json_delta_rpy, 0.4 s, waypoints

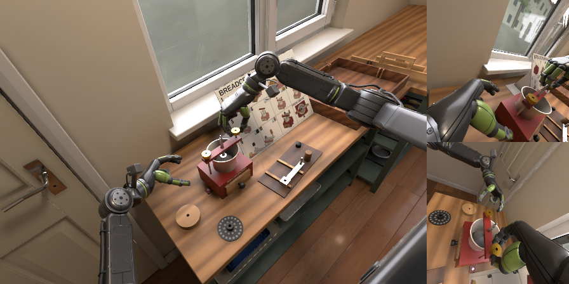R 574 -71 193, -4 4 -100, 41 91 2, 20, tips 15 29 124, 24 64 126, 7 64 125, -10 43 56, -22 41 51. L 581 139 142, -16 -83 -53, -98 20 -1, 87, tips 15 4 124, 24 -98 125, 6 -97 125, -10 -40 66, -21 -39 59. Base. Camera 109 237 682, 66 -31 -69, -54 -83 -13

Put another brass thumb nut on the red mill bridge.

{"right": {"position": {"x": -0.3, "y": 0.1, "z": -10.6}, "rotation": {"roll": -0.1, "pitch": 0.1, "yaw": 0.0}, "grip": 0.06, "thumb": {"thumb_x": 1.8, "thumb_y": 16.1, "thumb_z": -4.3}, "index": {"index_x": -1.9, "index_y": -10.6, "index_z": -3.1}, "middle": {"middle_x": -0.3, "middle_y": -7.3, "middle_z": -2.7}, "ring": {"ring_x": -0.1, "ring_y": 0.3, "ring_z": -0.2}, "little": {"little_x": 0.7, "little_y": -0.8, "little_z": 0.9}}, "left": {"position": {"x": -0.4, "y": -0.6, "z": 0.2}, "rotation": {"roll": 0.7, "pitch": 0.2, "yaw": 0.0}, "grip": 0.91, "thumb": {"thumb_x": 0.4, "thumb_y": 0.5, "thumb_z": 0.0}, "index": {"index_x": 0.0, "index_y": 0.1, "index_z": 0.0}, "middle": {"middle_x": 0.0, "middle_y": -0.2, "middle_z": 0.0}, "ring": {"ring_x": -0.1, "ring_y": 0.3, "ring_z": -0.3}, "little": {"little_x": 0.3, "little_y": 0.0, "little_z": 0.0}}}
